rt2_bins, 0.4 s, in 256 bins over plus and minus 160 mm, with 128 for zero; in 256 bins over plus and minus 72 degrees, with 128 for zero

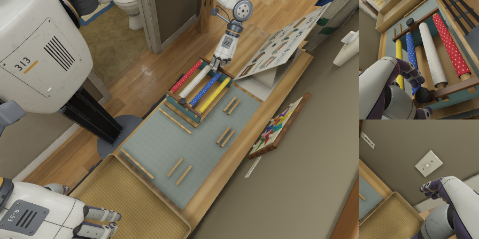R 445 -231 436, 0 0 -100, 100 0 0, 96, tips 15 -12 123, 21 106 124, 4 106 125, -13 107 122, -28 104 102. L 499 426 137, 0 0 -100, 5 100 0, 43, tips 15 -18 124, 24 -76 125, 7 -76 126, -10 -40 65, -22 -40 58. Base. Camera 593 -128 802, -18 32 -93, 90 44 -2

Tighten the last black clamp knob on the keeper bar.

0 128 128 128 128 128 128 0 128 128 128 128 128 128 128 128 128 128 128 128 128 128 128 129 128 129 128 128 128 179 128 123 128 128 135 128 128 136 127 128 128 128 129 129 129 128 128 128
